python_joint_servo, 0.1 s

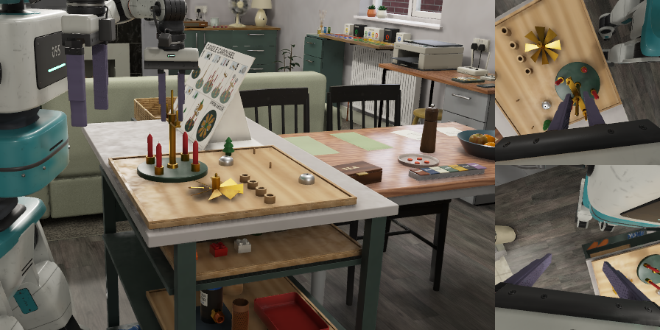R joints -34 134 75 130 -44 88 -102, 259 -160 1123, 0 0 -100, 0 100 0, 128. L joints 130 68 -116 129 -72 91 -25, 334 280 1020, 0 0 -100, -99 -13 0, 30. Torso joints 365. Camera 568 -1217 1357, -3 96 -29, 100 4 3
right.servo_j([-0.590, 2.340, 1.315, 2.263, -0.761, 1.538, -1.785])
right.gripper.move(0.128)
left.servo_j([2.276, 1.195, -2.020, 2.251, -1.251, 1.583, -0.434])
left.gripper.move(0.030)
torso.move(0.365)

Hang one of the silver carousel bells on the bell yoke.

left.servo_j([2.289, 1.191, -2.004, 2.241, -1.228, 1.603, -0.436])
